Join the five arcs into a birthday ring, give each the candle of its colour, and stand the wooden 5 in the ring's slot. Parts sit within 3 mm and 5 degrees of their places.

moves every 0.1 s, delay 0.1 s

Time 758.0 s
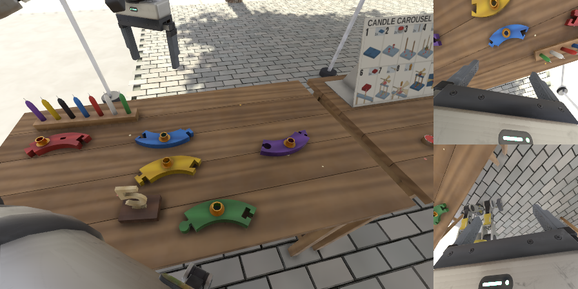C549 R609545251500600500589500455110e618508182 L470554370500600500411500545110e417514323 E527550

hold
hold
hold
hold
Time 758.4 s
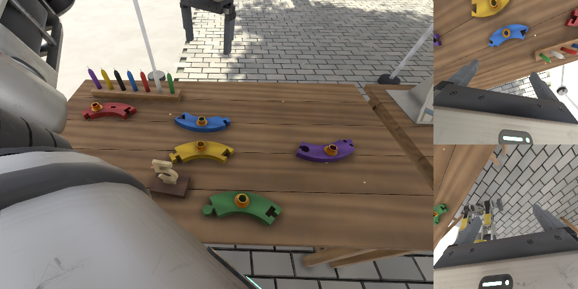C551 R611544231500600500580500440110e607508162 L495553373500600500420500560110e435514337 E537552

hold
hold
L499503499500494500462
L498508497500486500500
L496514494500476500500
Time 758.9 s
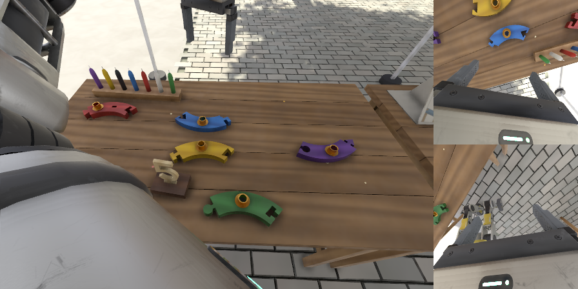C551 R611544231500600500580500440110e607508162 L495554373500600500417500555095e435514337 E537552

L495517493500468500500
L494519492500464500500
L495519492500463500500
L495519491500463500500
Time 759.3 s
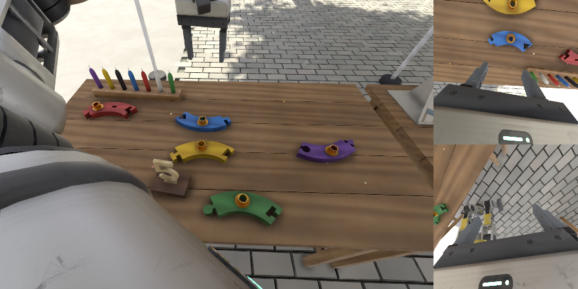C551 R611544231500600500580500440110e607508162 L493563370500600500400500505072e430518336 E537552

L495519492500463500500
L494520492500463500500e490503496
L494519492500464500500
L495519492500464499500
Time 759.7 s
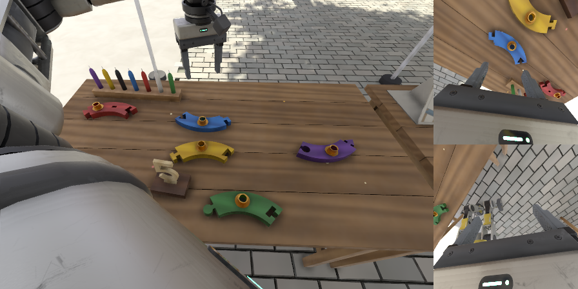C551 R611545231500600500580500440110e607508162 L491571366500600500412500453072e426520334 E537552

L495520492500463499500
L495520492499463500500
L495522492499464500500
L495528492500465500500
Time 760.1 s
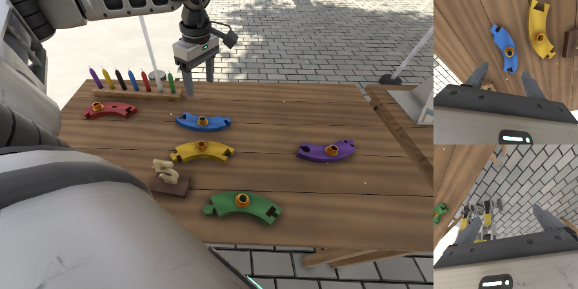C551 R611545231500600500580500440110e607508162 L489579363500600500443500418072e423522333 E537552

L495534492500467500500
L496537494500476500500
L498535497500487500500
L499526499500495500500
